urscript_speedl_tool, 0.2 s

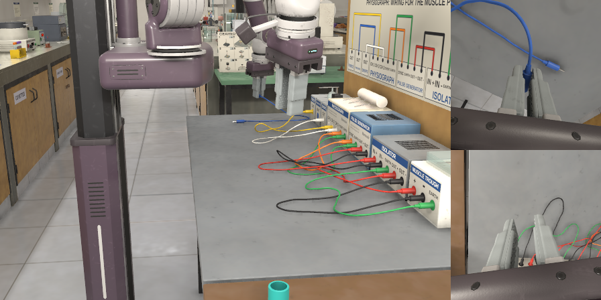R 109 170 877, -3 98 19, -49 -18 85, 24. L 120 327 1896, -6 99 10, -87 0 -50, 11. Base. Camera 1217, 0 28 96, 100 1 0

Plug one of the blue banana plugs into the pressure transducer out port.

speedl(in_tool([0.000, -0.002, 0.001, 0.00, 0.00, 0.00]), a=5) # right
rq_move(190) # right
speedl(in_tool([0.130, -0.080, -0.032, 0.17, 0.02, 1.69]), a=5) # left
rq_move(255) # left
set_base([0.000, 0.000, 0.00])
